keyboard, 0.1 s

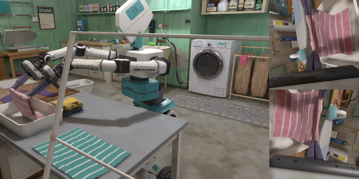R -701 361 1211, -50 57 -65, -36 -82 -44, 2. L -551 362 1084, -71 55 -45, 36 82 44, 2. Base. Camera 553, 0 30 95, 100 1 0

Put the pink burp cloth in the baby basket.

R> a4 f7 s5 x1 L> a4 f7 s5
